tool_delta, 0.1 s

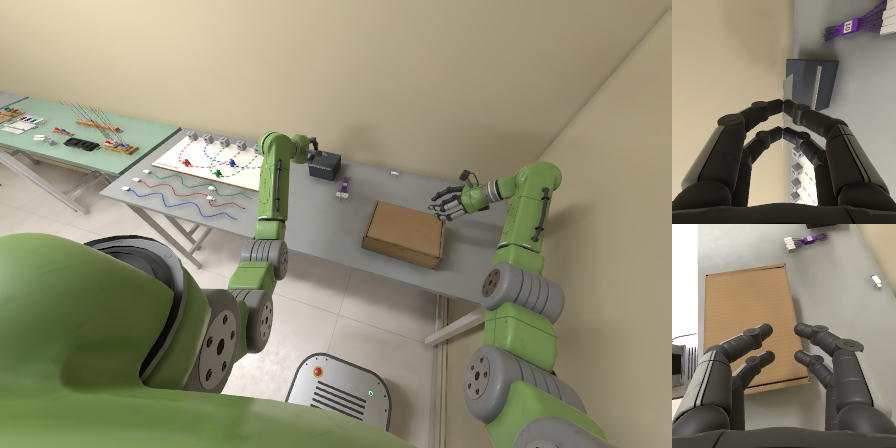R 334 561 487, -59 74 32, 48 0 88, 23, tips 18 -20 147, 18 19 147, -18 20 147, -18 -19 147. L -96 515 731, 28 57 77, -20 82 -54, 0, tips 19 4 145, 18 -7 146, -18 -6 146, -18 4 145. Base. Head 19 53. Camera 718, 0 80 60, 100 0 0

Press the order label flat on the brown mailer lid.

R500500500500500500501t500500500i500500500m500500500r500500500 L512502497500500500501t500487493i500522488m500523487r500481490 B500500500
